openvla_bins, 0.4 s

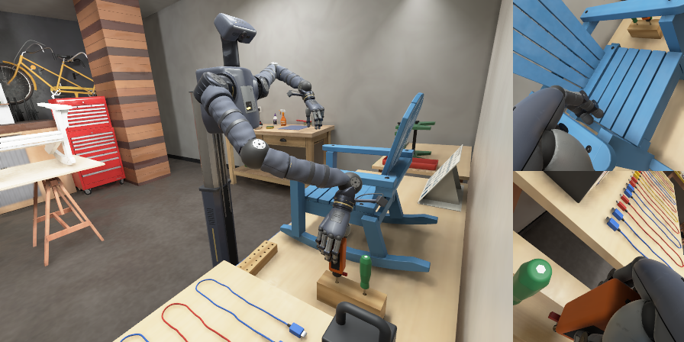R 245 254 766, 2 95 32, -62 26 -74, 37, tips 20 20 124, 19 72 126, 3 73 126, -13 62 121, -28 67 109. L 296 -238 1317, 7 95 30, -34 -26 91, 73, tips 15 -3 125, 23 -90 126, 6 -91 125, -10 -40 66, -22 -40 59. Base. Camera 664, -7 -95 -30

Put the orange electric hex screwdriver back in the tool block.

128 130 128 128 128 128 99 129 105 134 128 142 131 127 139 131 128 130 128 128 130 128 128 128 128 128 128 128 193 128 128 128 128 128 128 128 128 128 128 128 128 128 128 128 128 128 128
